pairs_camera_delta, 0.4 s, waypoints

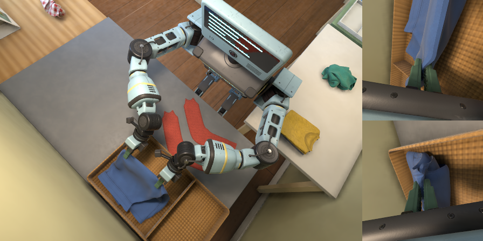R -233 151 900, -54 70 46, 40 -27 88, 7. L -95 269 874, -54 70 46, 42 -25 87, 7. Base. Camera 1041, 14 -34 -93

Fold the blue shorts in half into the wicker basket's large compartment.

R: position x=+12 y=-7 z=+27 rotation rx=+5.9 ry=+5.4 rz=-0.6 grip=-2 | L: position x=+12 y=-6 z=+27 rotation rx=+5.6 ry=+5.1 rz=-1.4 grip=-2 | base forward=+0 left=+0 turn_left=+0.0
